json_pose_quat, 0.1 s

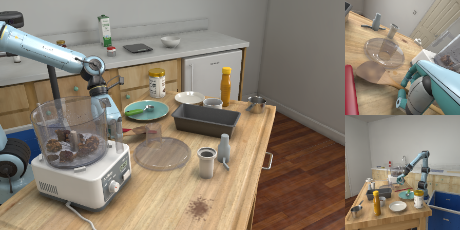R 451 353 31, 0 0 -100, 100 1 0, 0, tips 21 42 128, 22 67 130, 8 53 75, -12 51 67, -26 50 60. Camera 1378 110 592, -80 41 -45, 46 89 -1
{"arm": {"position": [0.451, 0.353, 0.031], "rotation": [0.001, -0.703, -0.711, 0.001], "gripper": 0.000, "thumb": [0.021, 0.042, 0.128], "index": [0.022, 0.067, 0.130], "middle": [0.008, 0.053, 0.075], "ring": [-0.012, 0.051, 0.067], "little": [-0.026, 0.050, 0.060]}}

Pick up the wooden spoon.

{"arm": {"position": [0.450, 0.352, 0.063], "rotation": [0.000, -0.703, -0.711, 0.001], "thumb": [0.022, 0.047, 0.125], "index": [0.023, 0.061, 0.127], "ring": [-0.012, 0.051, 0.066]}}
